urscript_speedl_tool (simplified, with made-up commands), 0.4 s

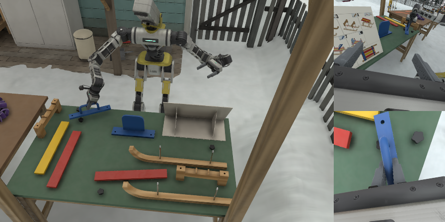R -514 1219 1291, -44 88 -19, -38 0 92, 15. L 279 1054 1487, -84 19 -51, -51 3 86, 110. Base. Camera 1318, 1 69 72, 100 -2 0

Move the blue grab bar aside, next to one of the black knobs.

right: speedl(in_tool([0.016, 0.053, 0.038, -0.21, 0.00, 0.42]), a=5)
right: rq_move(253)
left: speedl(in_tool([0.000, 0.000, 0.000, 0.00, 0.00, 0.00]), a=5)
left: rq_move(0)
set_base([0.000, 0.000, 0.000])
